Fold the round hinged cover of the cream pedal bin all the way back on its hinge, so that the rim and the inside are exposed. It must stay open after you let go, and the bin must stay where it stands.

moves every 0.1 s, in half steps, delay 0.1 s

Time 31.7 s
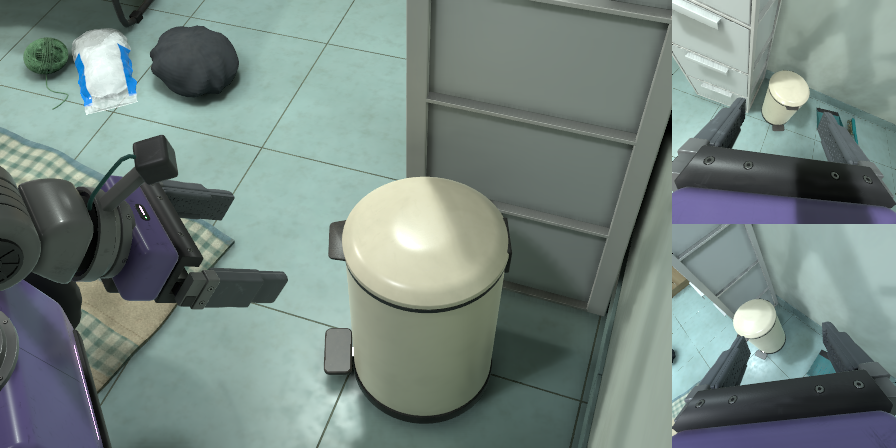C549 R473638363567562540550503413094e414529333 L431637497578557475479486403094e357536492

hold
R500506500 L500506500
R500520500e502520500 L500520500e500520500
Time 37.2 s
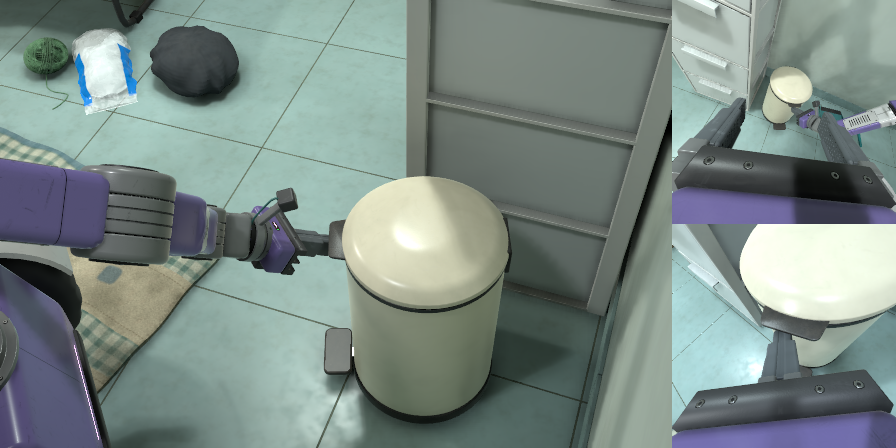C549 R482746450571561536545500411000e438650384 L431645497578557475479486403094e357545492

R504442500
R508430501500502498500
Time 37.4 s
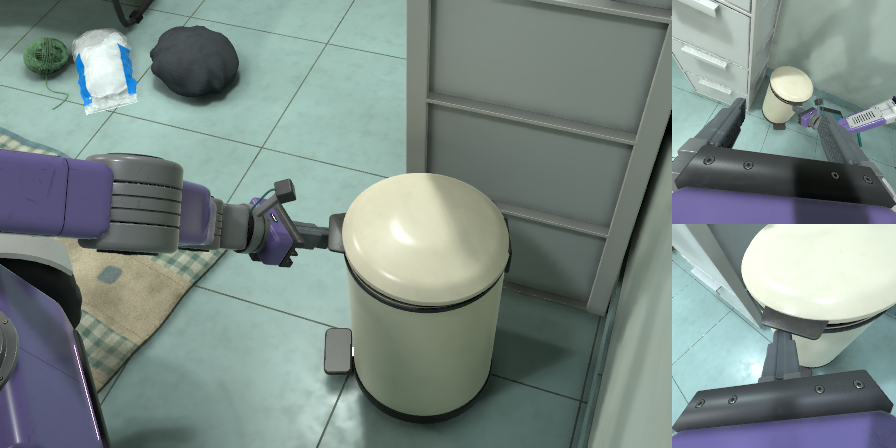C549 R482740450571561535544500410000e441646383 L431645497578557475479486403094e357545492

R516416500
R526406499502504498500
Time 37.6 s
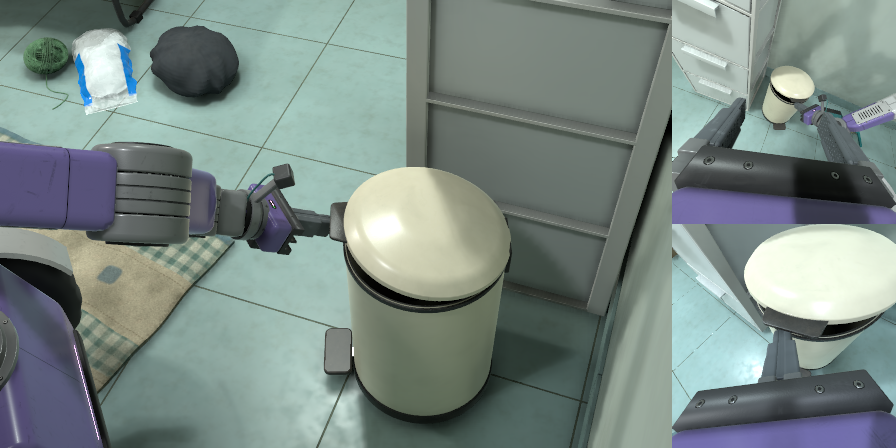C549 R483733450571561535544500410000e445641382 L431645497578557475479486403094e357545492

R536402501502504496500
R544406500500504496500
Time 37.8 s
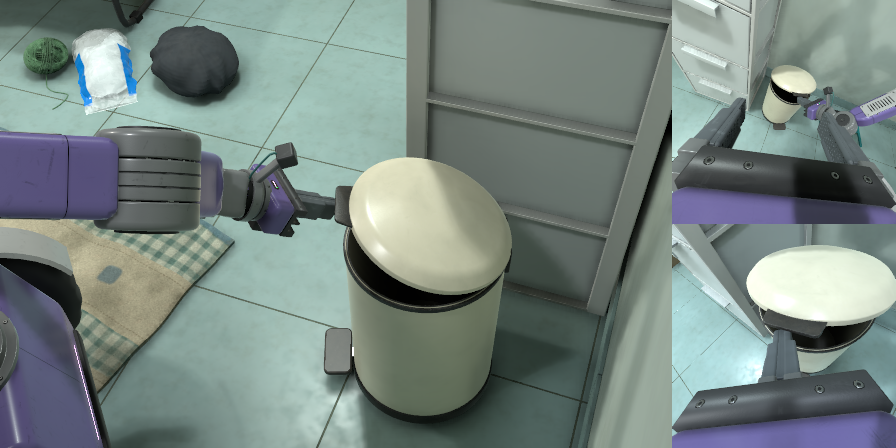C549 R487720449572560534542500409000e451630378 L431645497578557475479486403094e357545492

R552410501500504496500
R559414499e518434488
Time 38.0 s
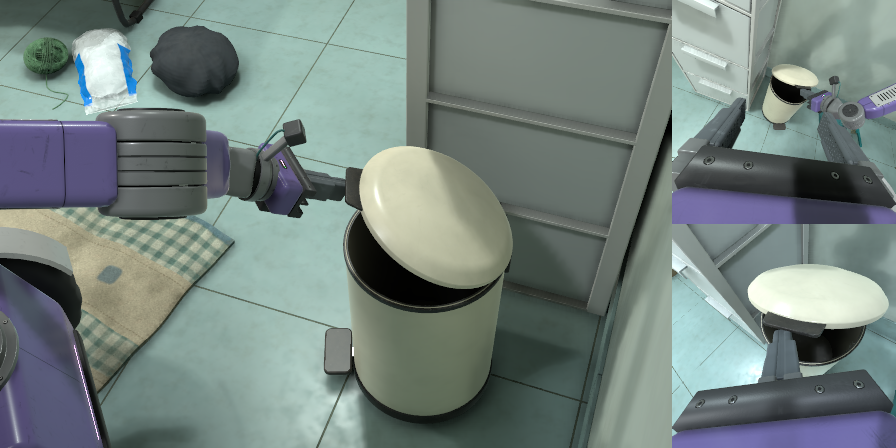C549 R490713449573559533541500409000e452627377 L431645497578557475479486403094e357545492

R564420500502502498500e515434494
R571424499502504498500e511444493
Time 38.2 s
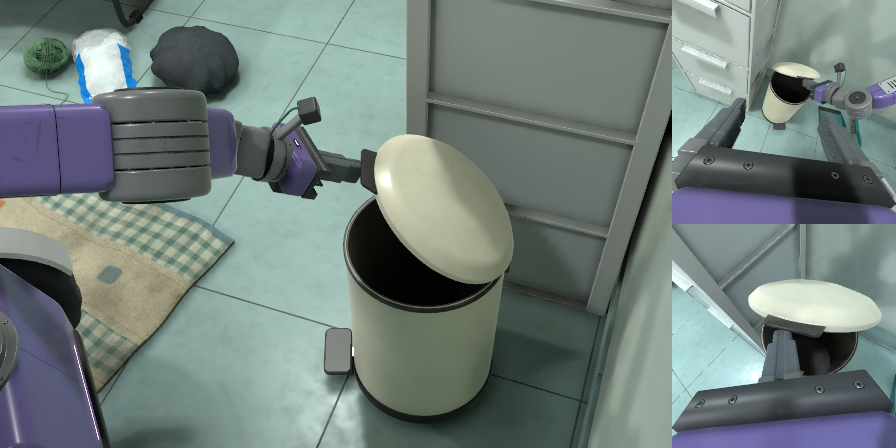C549 R496704449574559533541500409000e454620376 L431645497578557475479486403094e357545493

R575432497500504498500
R583436496500504496500
